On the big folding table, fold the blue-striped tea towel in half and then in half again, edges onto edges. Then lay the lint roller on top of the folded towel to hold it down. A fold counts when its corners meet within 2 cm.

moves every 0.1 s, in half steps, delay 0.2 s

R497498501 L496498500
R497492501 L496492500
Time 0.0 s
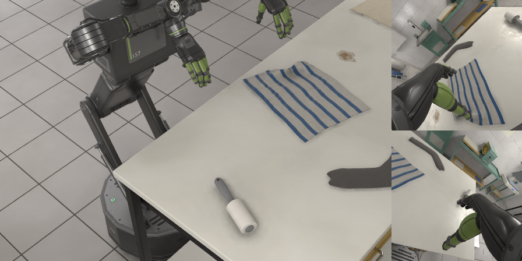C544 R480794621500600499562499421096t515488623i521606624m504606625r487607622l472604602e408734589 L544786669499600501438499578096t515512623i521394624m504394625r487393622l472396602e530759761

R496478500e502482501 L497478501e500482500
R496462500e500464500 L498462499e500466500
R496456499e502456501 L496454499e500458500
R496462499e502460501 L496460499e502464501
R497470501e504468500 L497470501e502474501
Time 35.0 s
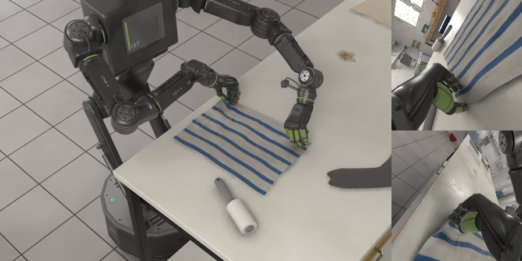C544 R506849649518598488575494565000t514546622i523556627m504546624r488548621l472549609e422810590 L562854597517595473569507572032t513496624i521449626m504449626r487449622l472450609e542795691

Lt503466496i499511495m501505497
L496506500t505454490i498518491m501509495
L494498498t506460487i498518490m501510495
L492486497i498514493
L491474495t505473490i498512493m501506497e503486499
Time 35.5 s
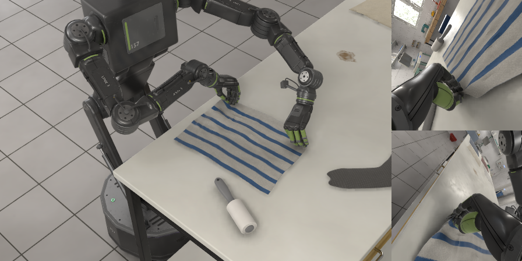C544 R506849649518598488575494566000t514546622i523556627m504546624r488548621l472549609e422810590 L562854596518595474569507572000t513471622i520458622m505456623r487453622l473451609e542795691

L491466495t504481495i499509496m501503499e504480500
L491470497t503488498i499505498m501501500
L492476497
L494486500t504488497
hold
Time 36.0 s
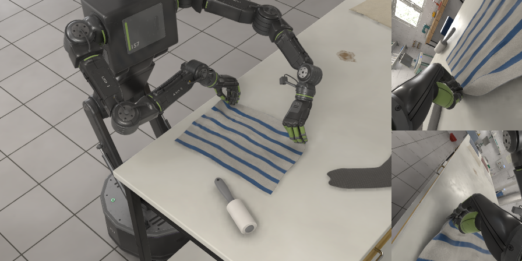C544 R506849649518598488575494565000t514546622i523556627m504546624r488548621l472549609e422810589 L560848595517595474569507572000t513469623i520456623m504455624r487453622l473451609e543792691

hold
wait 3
R488490493500498500500 L495490492499498497500
R478480484499496502500 L491482484501496496500
R465470472499496502500 L488470474502496494500
R457464467499494502500 L486464469502494494500
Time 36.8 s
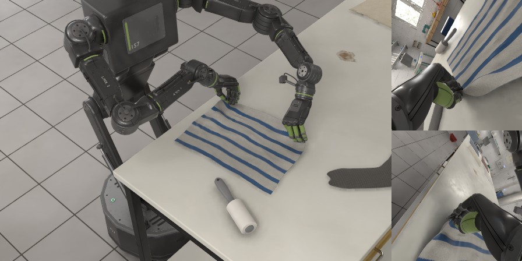C544 R505848648518598488575494566000t514546622i523556627m504546624r488548621l472549609e422810589 L560847594518595473569507572000t513469623i520456623m504455624r487453622l473451609e543791691

R452462463497492503500 L481464463503492492500
R452464461499492504500t503512495i498486494m500496498 L478468462503492491500
R452472457502494501500t503510496i498487495m500496499 L475472459503494492500
R451480452506496496500 L468480454503496492500
R450494450509496493500 L461494449502498490500e476484451
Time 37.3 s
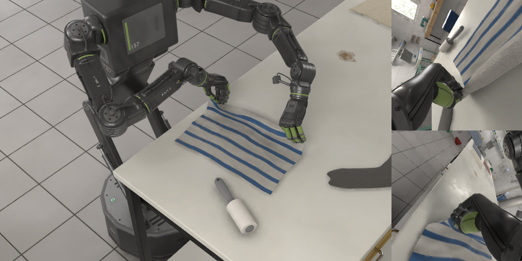C544 R495840639516598488571497570000t514546622i523556627m504545624r488548621l472549609e412803580 L557839586525594477565501576000t513469623i520456623m504455624r487453622l473451609e542785685

R453506449512498491500m501497498 L457506450502498490500
R458520453512498491500 L459518455501498492500
R466528460509498493500 L464526463500498494500
R470536466508498495500 L469534469500498494500
R472538471507498494500 L474538473500498494500
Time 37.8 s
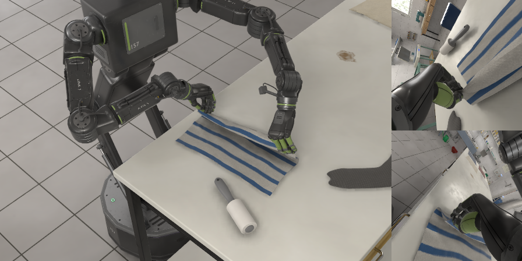C544 R483840626522597497568487572000t514546622i523556627m504545625r488548621l472549609e390804575 L548839572533592480562494578000t513469623i520456623m504455624r487453622l473451609e536783672

R479534475506500496500 L479532477502498494500
R483526481506500496500 L483522483501498496500
R491512490 L490512492
hold
hold
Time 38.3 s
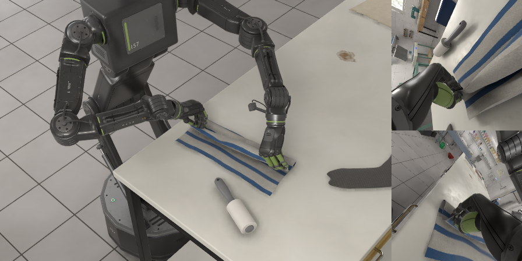C544 R476849618527596504566478572000t514546622i523556627m504545625r488548621l472549609e377807577 L541848565537591482560490579000t513469623i520456623m504455624r487453622l473451609e528786664

L498496506
hold
hold
hold
hold
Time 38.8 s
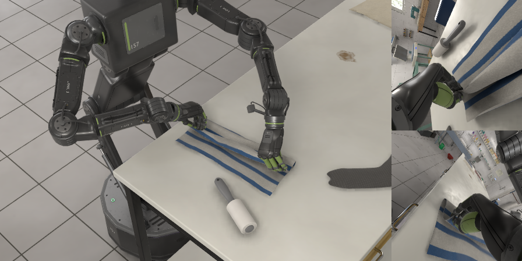C544 R476849618528596504566478572000t514546622i523556627m504545625r488548621l472549609e376807577 L541849565538591482560490579000t513469623i520456623m504455624r487453622l473451609e528787663

L500498504
hold
L500498504
hold
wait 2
R496500500 L493498495499500497500
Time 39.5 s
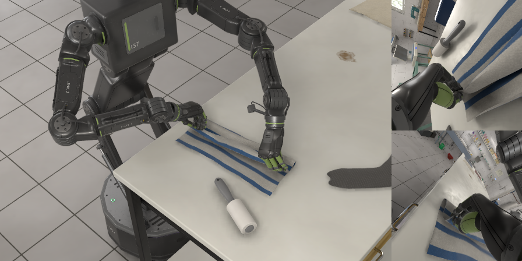C544 R476849618528596504566478572000t514546622i523556627m504545625r488548621l472549609e376807577 L541849565538591482560490579000t513469623i520456623m504455624r487453622l473451609e528787664

R492500497 L485498488497500497500
R493500495 L480498484495500496500
R493498495 L482500485
L490500492499500497500
hold
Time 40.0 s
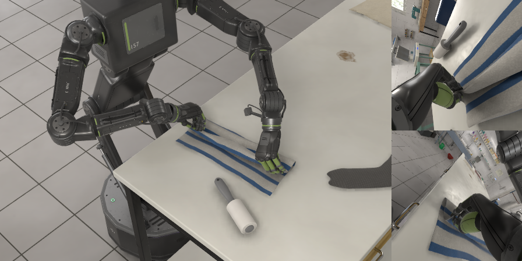C544 R475850617528596504566478572000t514546622i523556627m504545625r488548621l472549609e375807577 L538849562540590480560491579000t513469623i520456623m504455624r487453622l473451609e526787662

L499496504
hold
R499498502
hold
R498500499 L496498499498500499500
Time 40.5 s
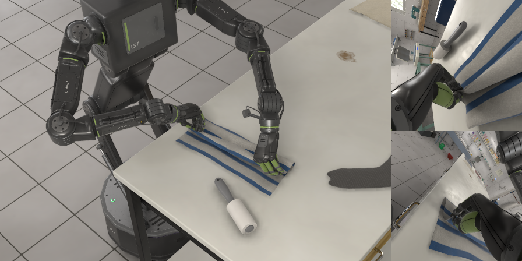C544 R475850616528596504566478572000t514546622i523556627m504545625r488547621l472549609e375807577 L538849561540589480560490579000t513469623i520456623m504455624r487453622l473451609e525787661

R496500499 L490498492
R495500496 L485500488497500497500
R495498496 L483500487498500495500
R494500498e497492497 L486500491497500497500
hold
hold
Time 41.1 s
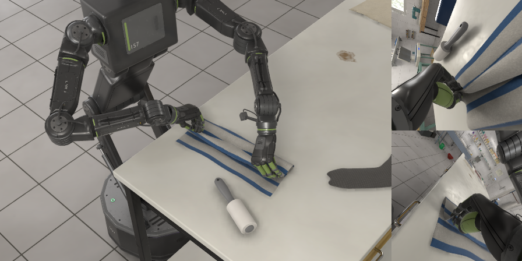C544 R474850615528596504566478572000t514546622i523556627m504545625r488548621l472549609e374806577 L535850558542588479560490580000t513469623i520456623m504455624r487453622l473451609e523788659

hold
hold
hold
R501496503
hold
R501498503
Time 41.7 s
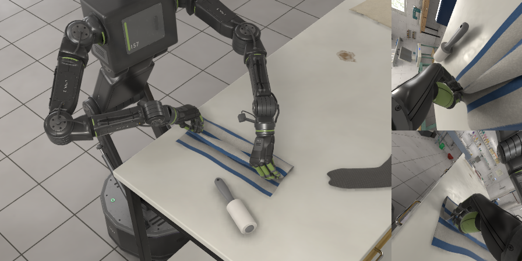C544 R473850615528596504566478572000t514546622i523556627m504545625r488548621l472549609e373805576 L535850557543588478560491580000t513469623i520456623m504455624r487453622l473451609e523788658

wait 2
Rt502509496i497487495 Ll500499500
Rt502501499i498495497m500505500r499506502l499506501 Lt503493498i500497500m500495500r500493501l498494501
Rt501486502i498510500m499516502r500514501l498516502 Lt502503500i501482503m499482502r499484501l497484501
Rt501475503i499516499m499527502r499523501l500522501 Lt502511501i501473502m500473501r500476500l499478501
Rt500474503i499517499m499522501r500518500l502521499 Lt501513502i500478501m500478501r501483500l501482500
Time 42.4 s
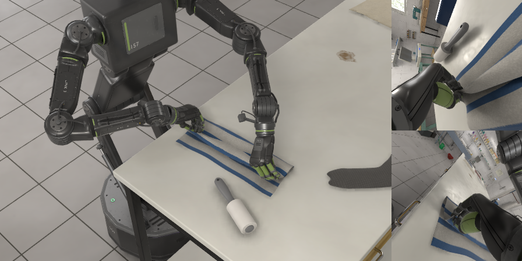C544 R474850615528596504566478572000t514546621i522557626m504547624r487551622l471553610e374805576 L535850557543588478560491580000t513468623i521454624m504452624r487449622l472448610e523788658

Rt500485501i500510499m501516499r501509499 Li500485500m500487500r501491499
Rr501506499 Lr500494499l501493499
Rm501503500 Li500497500l501496499
Lr500497500
Rm500499500
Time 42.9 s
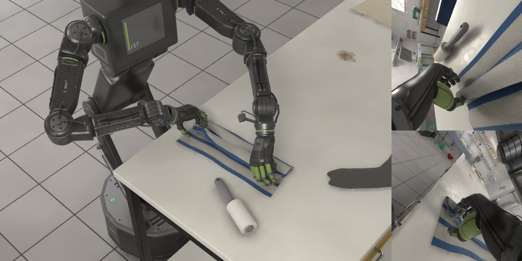C544 R474850615528596504566478572040t515519625i521575625m504575625r488573622l473577609e374805576 L535850557543588478560491580039t515480625i521426626m504426626r487427621l472425610e523788658

hold
R499498502497500503500 L497496503498502499500
R498498499495500507500 L496498500
R492500497497502509500 L494498498496500499500
R488502493496502511500 L493498495496500499500
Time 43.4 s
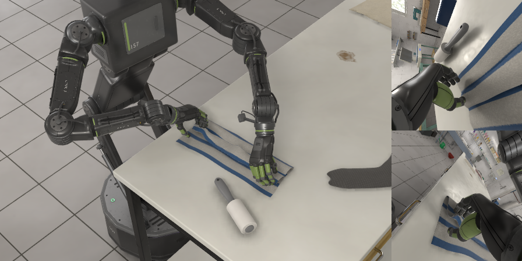C544 R474850615526596503567480572041t515519625i521575625m504574625r488575622l473577609e374805576 L535850557543588477560491579040t515481625i521426626m504426626r487425621l473423609e523788659

R483502489495500509500 L491500490497500497500
R480502486495500509500 L488500487495502496500
R474500484497502509500 L485500484
R472500483497502509500 L489500483496500499500
R473500481497502509500 L485500482496500499500
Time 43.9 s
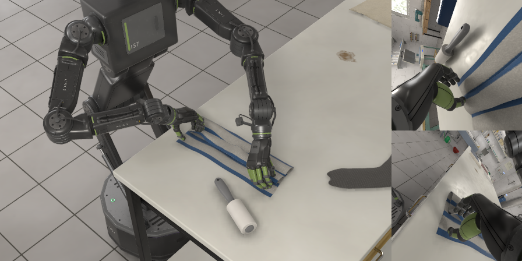C544 R469851611517598499569489572040t515519625i521575625m504574625r488575622l473577609e374803575 L533850553544586474561493579040t515481625i521426626m504426626r487425621l473423609e521789657

R475500480497500509500 L485500482496500499500
R476500478496500505500 L485500484
R479500477 L484498486
R482496480 L484494490
R485488484 L486488493
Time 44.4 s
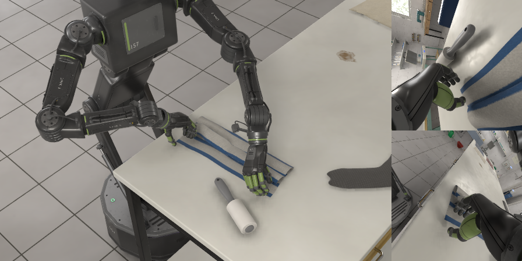C544 R462852605511599496570495571040t515519625i521575625m504574625r488575622l473577609e369800575 L529851547545585472561494579040t515481625i521426626m504426626r487425621l473423609e513791651

R490476492 L493474495
R494464498 L496462500
R498456499 L499454504
R499454502 L500452506e518470504
R499462504 L498460506
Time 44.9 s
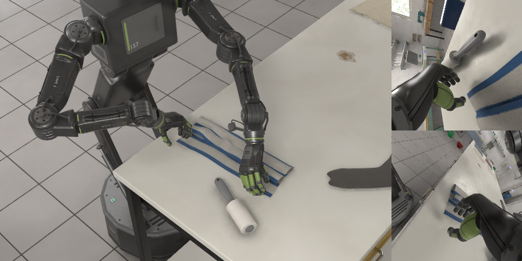C544 R459846601511599496570495571040t515519625i521575625m504574625r488575622l473577609e364797575 L527846544545585472561494579040t515481625i521426626m504426626r487425621l473423609e509788649

R499474504 L500472506
R501484503
R501494503 L499492504
hold
hold
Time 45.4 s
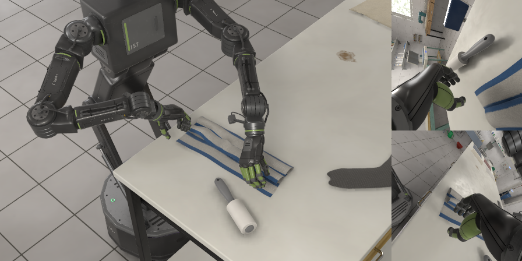C544 R458839601511599496570495571040t515519625i521575625m504574625r488575622l473577609e364794574 L527838544545585472561494579040t515481625i521426626m504426626r487425621l473423609e513783650

hold
hold
hold
L500498506
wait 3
R512500515498500499500t500494500i500505500m500506500r500506500l500506500e514498497 L498496518499502504500t500487500i500513500m500513500r500512500l500511500
R526504529497500497500 L494496534501502509500
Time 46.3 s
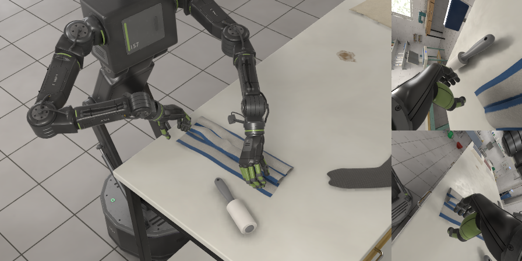C544 R458839601511599496570495571040t515519625i521575625m504574625r488575622l473577609e364794574 L527838544545585472561494579040t515481625i521426626m504426626r487425621l473423609e513783650

R542506543495502496500r500505500 L493496555503502514500
R549508552493502495500 L488498572504504518500t501490497i500506498m500503498r500506500l500506500
R552508555493502495500 L487498582505504521500t500497500i500503500m500503500
R549510552494502493500 L484498584506504524500t500493498i500505499m500503499e557498566
R537516544496502494500 L483500581506504524500t501487495i499508497m500505498
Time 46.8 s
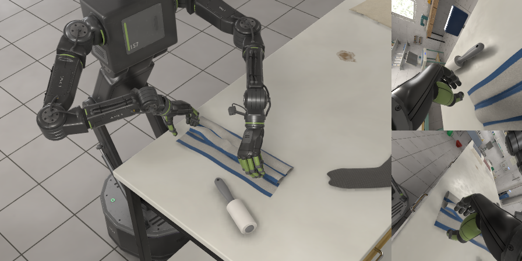C544 R466841609513599492571496571051t515513625i521580625m504580625r488581622l473583609e373796573 L524838555536589472563498578013t515467624i521439625m504438625r487438622l472435609e526782660

R527524531495502496500 L483500581506502524500t500502500i500499500m500501500
R517530519 L481498580506502524500m500499501
R507532509 L484500579506504524500t499508503
R503532503 L486500580506504524500
R499528502t500507500i500495500m500495500r500495500l500495500 L484500579506504524500e524508562
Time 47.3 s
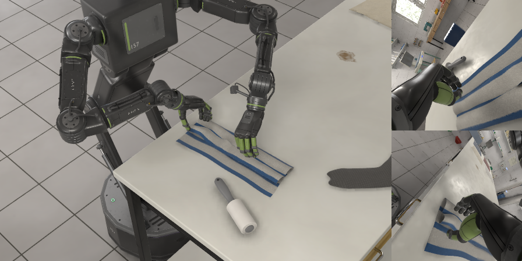C544 R476846618517598488572497570052t515513625i521580625m504580625r488581622l473583609e384803574 L519839577516596476564508576006t515463623i521442625m504441625r487440622l472438609e539783679

R497514501 L484500577506504524500
R496504500t500506500i500495500m500495500r500495500l500495500 L486500574505504521500
R496498499501500498500t500505500i500495500m500495500r500495500l500495500 L488500557505502517500
Rt500504500i500495500m500495500r500495500l500495500 L492500540505502510500
R496496499t500504500i500495500m500495500r500495500l500495500 L495500519502502505500
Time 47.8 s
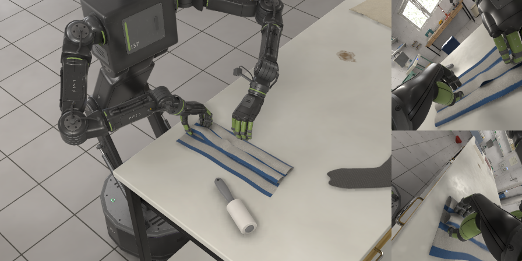C544 R477852619517598488572496570041t515519625i521575625m504575625r488576622l473578609e384805575 L515839598495598481564518575010t515466624i521441625m504441625r487440622l472438609e546786697

R497498497t500505500i500495500m500495500r500495500l500495500 L496498505
R497498497503500499500t500505500i500495500m500495500r500495500l500495500
R494498498t500505500i500495500m500495500r500495500l500495500
R494498500501500498500t500505500i500495500m500495500r500495500l500495500
R496496500t500505500i500495500m500495500r500495500l500495500
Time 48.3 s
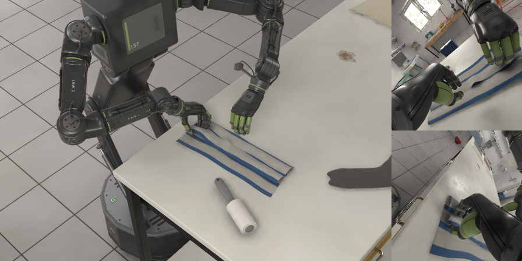C544 R476852618518598489571495570026t515526625i521567625m504567625r488568622l472570609e383805575 L514840603490598482564520574010t515466624i521441625m504441625r487440622l472438609e546787701

Rt500505500i500495500m500495500r500495500l500495500
R496498499t500505500i500495500m500495500r500495500l500495500
R496498499t499505500i500495500m500495500r500495500l500495500
R496498499t499506500i500495500m500495500r500495500l500495500
Rt500506500i500494500m500495500r500495500l500495500
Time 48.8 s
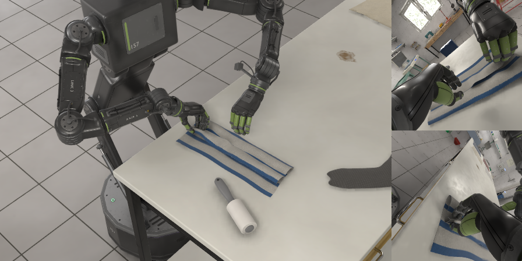C544 R475852618519598489571494570011t516533625i521559625m504560625r488560622l472562609e381805575 L514839603490598482564520574010t515466624i521441625m504441625r487440622l472438609e546787701

R496498499t500506500i500494500m500495500r500495500l500494500
Rt500507499i500494499m500495500r500495500l500494500
R496496499t500508499i499493498m500494500r500495500l501494500
Rt500505499i499496499m500494500r500495500
R497498501t502517494i498489496m500496497
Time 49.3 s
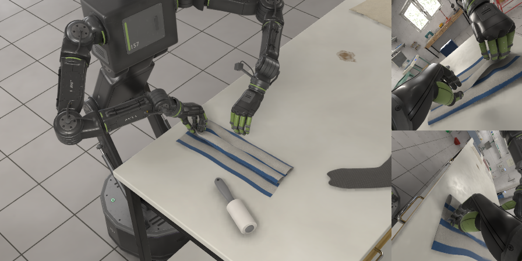C544 R475852617519598489571494570000t515539626i522553626m504552626r488552622l472553609e381805575 L514839603490598482564520574010t515466624i521441625m504441625r487440622l472438609e546787701

Rt504531486i498481492m501492494
R497498501501500498500t506542478i497475488m501489493
R496494499507498494500
R493492495511496487500
R491490495517494483500
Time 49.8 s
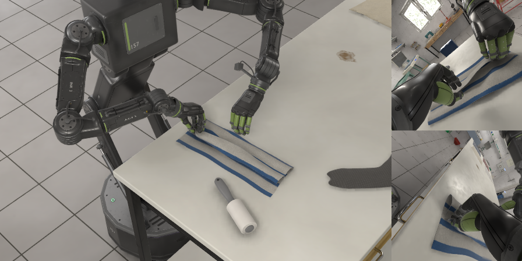C544 R475852617519598489571494570000t514540626i521553626m504551626r488547622l473549609e380805575 L514839603490598482564520574010t515466624i521441625m504441625r487440622l472438609e546787701

R490488492518494479500
R493486491518494481500e466498505
R494490493514496486500
R497494497507498492500
hold
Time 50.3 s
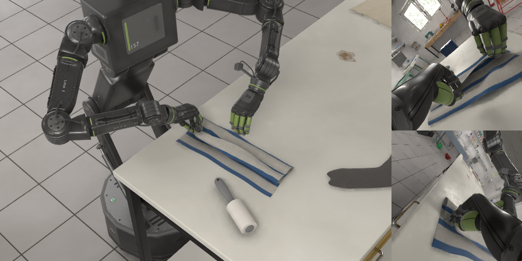C544 R474849616534594505565473571000t515541625i522553626m504551626r488547622l473549609e371805576 L513839603490598482564520574010t515466624i521441625m504441625r487440622l472438609e546787701

hold
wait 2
R497498503 L498498499
R495498502
hold
L497498501
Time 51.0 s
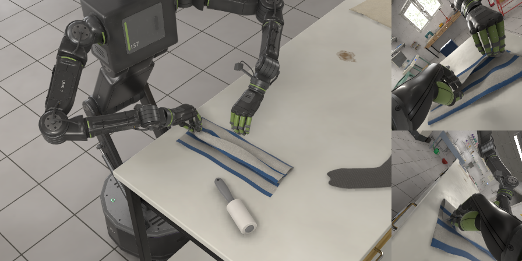C544 R473849615537593509563468571000t515541625i522553626m504551626r488547622l473549609e369805577 L514840603490598482564520574010t515466624i521441625m504441625r487440622l472438609e546787701

hold
hold
hold
L507504494
L516512485
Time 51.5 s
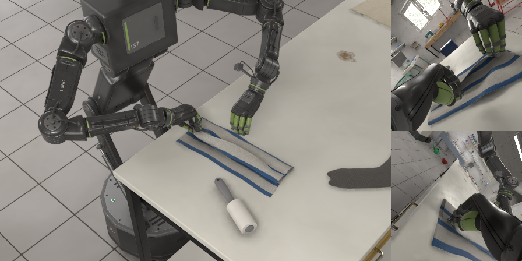C544 R473849615537593509563468571000t515541625i522553626m504551626r488547622l473549609e369805577 L514840602490598483564520574010t515466624i521441625m504441625r487440622l472438609e546787701

L527520474
L531526469
R499498502 L525528473
L517528483
L508528495
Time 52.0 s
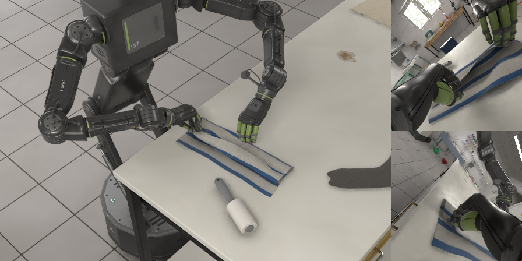C544 R473849615537593509564468570000t515541625i522553626m504551626r488547622l473549609e369805577 L519845596490598483564520574010t515466624i521441625m504441625r487440622l472438609e544791696

L503528499
L499526502
L499522502e496506494
L499512502
hold
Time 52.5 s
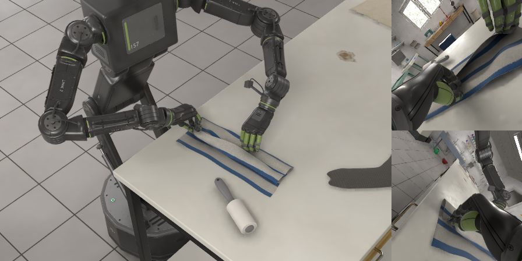C544 R473849615537593509563468571000t515541625i522553626m504551626r488547622l473549609e369805577 L521853595490598482564520574010t515466624i521441625m504441625r487440622l472438609e542796693

hold
L496504499503500497500t500504500i500497500m500497500r500497500l500498500
L495502496506500496500t500508500i500495500m500495500r500495500l500495500
L493502495506500496500t500509501m500495500
L492502497505500498500t500511501i500495500m500495500r500495500l500495500
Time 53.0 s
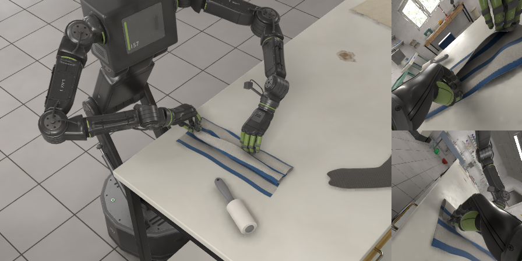C544 R473849615537593508563468571000t515541625i522553626m504551626r488547622l473549609e369805577 L521853594491598483564518574011t515466624i521439625m504439625r487439622l472437609e542795692

L492502497503500497500t500510501
L494504498503500497500t500512500i500495500m500495500r500495500l500495500
L496504500503500497500t500511500
L496504500t500512500i500495500m500495500r500495500l500495500
L496502499503500499500t500511501
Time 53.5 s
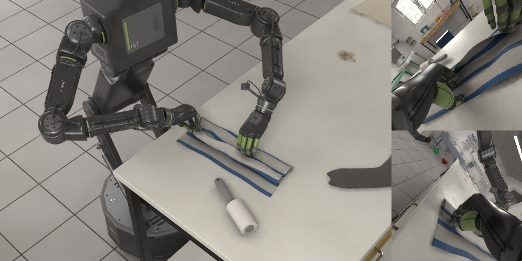C544 R473849615537593509563468570000t515541625i522553626m504551626r488547622l473549609e369805577 L520853592494599487565514575028t515475623i521432625m504432625r487431622l472429609e541793688

L496502499503500499500t501512501i500495500m500495500r500495500l500495500
L496502500503500499500
L496504500t501511501i500495500m500495500r500495500l500495500
L496504499503500499500
L498504499t501510500i500495500m500495500r500495500l500495500
